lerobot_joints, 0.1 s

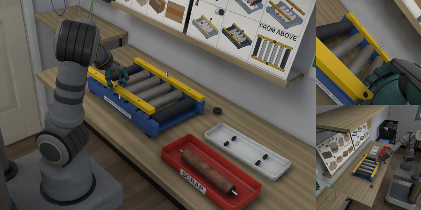R joints 65 12 112 127 -58 47 84, 381 207 114, 0 -3 -100, 100 -3 0, 20, tips 12 22 105, 17 54 105, 3 54 105. Torso joints 456. Base. Camera -259 -650 766, 58 59 -56, 74 -68 5
{"j1.pos": 64.7, "j2.pos": 12.5, "j3.pos": 112.4, "j4.pos": 126.7, "j5.pos": -58.4, "j6.pos": 47.4, "j7.pos": 84.4, "grip.pos": 24, "thumb_x.pos": 12.4, "thumb_y.pos": 21.9, "thumb_z.pos": 104.5, "index_x.pos": 17.4, "index_y.pos": 53.8, "index_z.pos": 105.3, "middle_x.pos": 3.1, "middle_y.pos": 54.5, "middle_z.pos": 104.9, "t1.pos": 455.6, "forward.pos": 0.0, "left.pos": 0.0, "turn_left.pos": 0.0}

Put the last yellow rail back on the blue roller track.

{"j1.pos": 61.8, "j2.pos": 8.7, "j3.pos": 106.6, "j4.pos": 124.8, "j5.pos": -55.3, "j6.pos": 43.6, "j7.pos": 81.1, "grip.pos": 6, "thumb_x.pos": 13.8, "thumb_y.pos": 32.9, "thumb_z.pos": 101.3, "index_x.pos": 17.1, "index_y.pos": 46.2, "index_z.pos": 103.2, "middle_x.pos": 3.4, "middle_y.pos": 51.3, "middle_z.pos": 103.9, "t1.pos": 455.1, "forward.pos": 0.1, "left.pos": 0.0, "turn_left.pos": 0.0}
